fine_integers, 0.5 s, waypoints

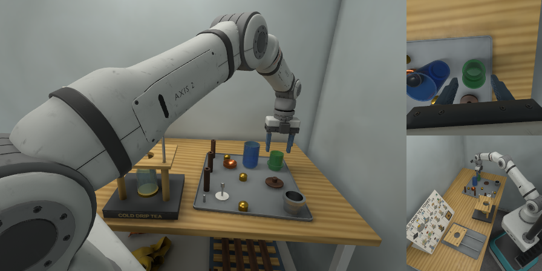R 783 36 89, 0 0 -100, 59 -81 0, 65. Base. Camera 67 -223 414, 69 62 -37, 67 -74 2
78268,3624,8867,29845,9679,13,6517,0,0,0

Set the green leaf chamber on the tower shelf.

78266,3662,5981,29846,9679,9,6517,-16,0,0
